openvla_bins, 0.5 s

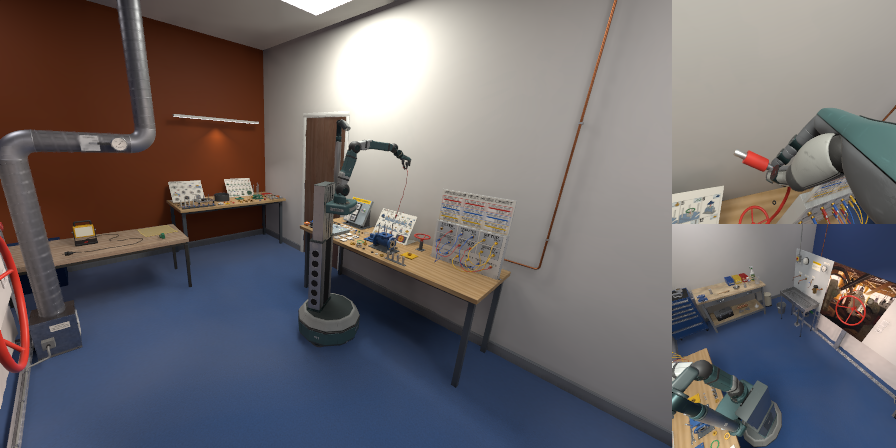R 614 -491 2452, 13 79 59, 99 -15 -1, 0, tips 16 36 126, 18 52 126, 6 45 63. Base. Camera 1711, 5 -96 -28

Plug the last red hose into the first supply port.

128 128 127 128 128 128 0 128 128 128 128 128 128 128 128 128 128 128 75
